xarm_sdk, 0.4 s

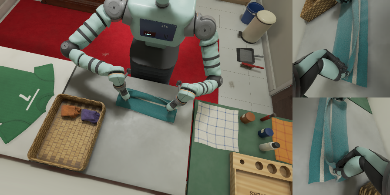R 416 -115 36, -25 -23 -94, 69 64 -34, 0, tips 15 27 105, 18 41 105, 5 39 105. L 429 172 37, -23 26 -94, -64 69 34, 0, tips 15 -28 105, 18 -40 105, 5 -38 104. Base. Camera 793 36 883, -42 -3 -91, -19 98 6
right.set_servo_cartesian([416.1, -114.6, 35.5, -160.1, 0.2, 132.9])
right.set_gripper_position(2)
right.move_thumb(14.6, 27.2, 104.8)
right.move_index(17.8, 40.7, 105.1)
right.move_middle(4.5, 39.2, 105.4)
left.set_servo_cartesian([429.5, 172.1, 37.4, 160.0, 0.4, -137.5])
left.set_gripper_position(0)
left.move_thumb(14.7, -27.7, 104.5)
left.move_index(18.3, -40.1, 104.7)
left.move_middle(5.3, -37.7, 104.2)
base.move(0.0, 0.0, 0.0)

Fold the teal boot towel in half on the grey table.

right.set_servo_cartesian([401.2, -114.5, 35.7, -160.0, 0.1, 132.3])
right.set_gripper_position(0)
right.move_thumb(15.0, 48.8, 96.2)
right.move_index(16.2, 28.9, 99.3)
right.move_middle(3.8, 35.5, 101.8)
left.set_servo_cartesian([420.3, 173.5, 36.2, 160.0, 0.3, -138.1])
left.move_thumb(15.2, -48.6, 96.0)
left.move_index(16.3, -29.1, 99.2)
left.move_middle(3.7, -35.6, 101.8)
base.move(0.0, 0.2, 0.0)
